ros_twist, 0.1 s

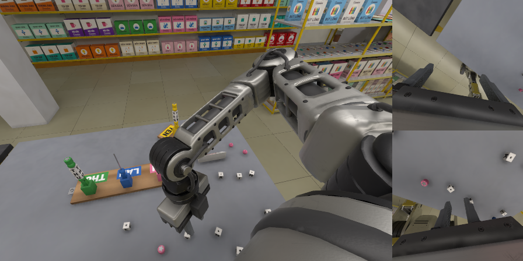R 233 -151 75, -20 -6 -98, 29 -96 0, 30. L 385 371 202, 0 0 -100, 0 -100 0, 110. Base. Camera 106 -54 499, 59 -48 -65, -63 -78 0

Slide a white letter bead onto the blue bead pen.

right_twist: {linear: {x: -0.108, y: -0.135, z: -0.111}, angular: {x: -0.13, y: 0.35, z: 0.47}}
right_gripper: {position: 0.030}
left_twist: {linear: {x: 0.000, y: 0.000, z: 0.000}, angular: {x: 0.00, y: 0.00, z: 0.00}}
left_gripper: {position: 0.110}
cmd_vel: {linear: {x: 0.000, y: 0.000}, angular: {z: 0.00}}
